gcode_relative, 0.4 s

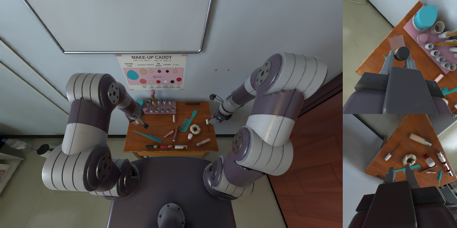R 377 -244 917, 10 17 -98, -82 58 1, 31. L 418 220 873, 36 20 -91, 56 -83 4, 32. Base. Head 0 57. Camera 12 -1 1546, 54 0 -84, 0 -100 0

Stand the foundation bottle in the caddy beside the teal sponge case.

T2 G91 G1 X70.5 Y-14.9 Z17.2 A-3.4 B-2.9 C-29.5 S21.9
